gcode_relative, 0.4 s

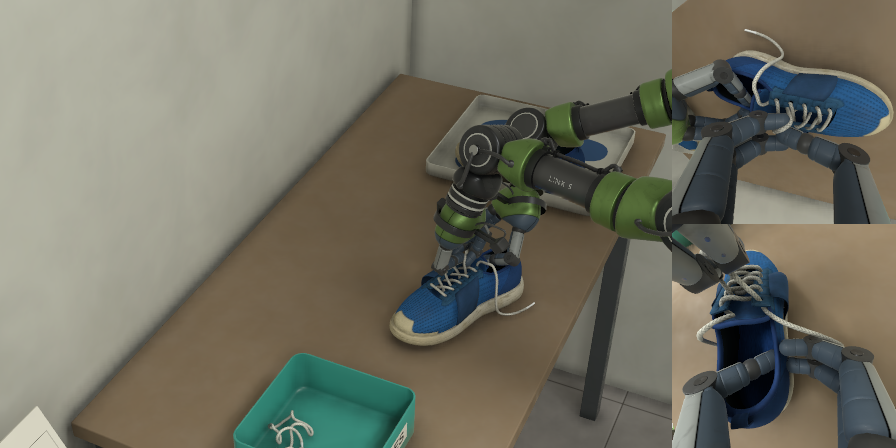R 486 16 55, 38 56 -74, 83 -56 1, 0, tips 0 -11 128, 12 5 128, -12 8 131. L 489 86 106, 8 -34 -94, 34 89 -30, 0, tips 0 1 127, 12 -3 132, -12 0 129. Base. Camera 22 1438 1213, 37 -72 -59, -89 -45 -1

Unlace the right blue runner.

T1 G91 G1 X0.0 Y0.0 Z0.0 A0.0 B0.0 C0.0 S0.0
T2 G91 G1 X-1.9 Y3.2 Z-0.3
T2 M100 (index) 0.0 1.1 0.0
